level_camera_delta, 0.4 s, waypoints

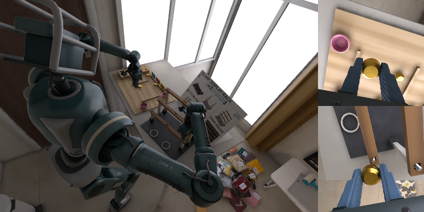R 191 695 424, 0 100 0, 75 0 66, 28. L -107 703 812, 0 100 0, -54 0 84, 28. Base. Camera 869, 6 74 67, 100 -8 0

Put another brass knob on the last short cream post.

R503528502500500500472 L500500500499501500472 B500500500
